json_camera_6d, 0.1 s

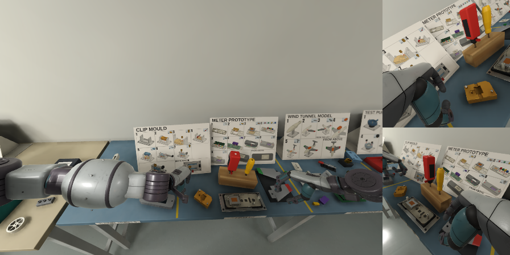R 426 304 582, -38 83 42, -41 -55 73, 34, tips 21 31 153, 30 86 154, 6 86 154. L -30 294 634, 11 78 62, -34 62 -71, 11, tips 24 -36 133, 26 -81 135, 9 -55 93. Base. Camera 687, 0 -79 -61
{"right": {"position": [0.426, 0.304, 0.582], "rotation": [-0.830, -0.108, -0.547, -0.406, -0.554, 0.726], "gripper": 0.034, "thumb": [0.021, 0.031, 0.153], "index": [0.030, 0.086, 0.154], "middle": [0.006, 0.086, 0.154]}, "left": {"position": [-0.030, 0.294, 0.634], "rotation": [0.932, 0.134, -0.336, -0.344, 0.615, -0.709], "gripper": 0.011, "thumb": [0.024, -0.036, 0.133], "index": [0.026, -0.081, 0.135], "middle": [0.009, -0.055, 0.093]}, "base": [0.000, 0.000, 0.000]}

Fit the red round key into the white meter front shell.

{"right": {"position": [0.427, 0.305, 0.582], "rotation": [-0.830, -0.108, -0.547, -0.407, -0.553, 0.727], "gripper": 0.034, "thumb": [0.021, 0.031, 0.153], "index": [0.030, 0.086, 0.154], "middle": [0.006, 0.086, 0.154]}, "left": {"position": [-0.084, 0.288, 0.642], "rotation": [0.898, 0.200, -0.393, -0.429, 0.603, -0.673], "gripper": 0.011, "thumb": [0.024, -0.036, 0.133], "index": [0.026, -0.081, 0.135], "middle": [0.009, -0.055, 0.093]}, "base": [0.000, 0.000, 0.000]}
